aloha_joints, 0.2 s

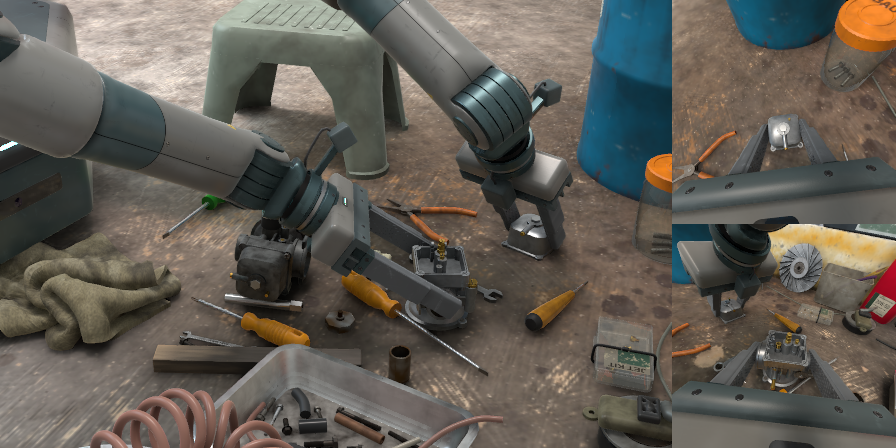R joints 70 -3 -119 65 5 -38 -78, 756 186 45, 73 42 -54, 50 -87 0, 88. L joints 71 13 -105 29 -118 72 110, 797 393 25, 10 56 -83, 98 -19 0, 55. Torso joints 18. Camera 1064 -588 590, -44 75 -50, 86 51 1
[1.234, 0.225, -1.837, 0.500, -2.064, 1.257, 1.915, 0.43, 1.222, -0.058, -2.070, 1.127, 0.080, -0.665, -1.357, 0.69, 0.018]

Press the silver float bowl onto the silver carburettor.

[1.289, 0.298, -1.845, 0.672, -2.076, 1.309, 1.957, 0.36, 1.222, -0.058, -2.070, 1.125, 0.082, -0.662, -1.357, 0.62, 0.019]
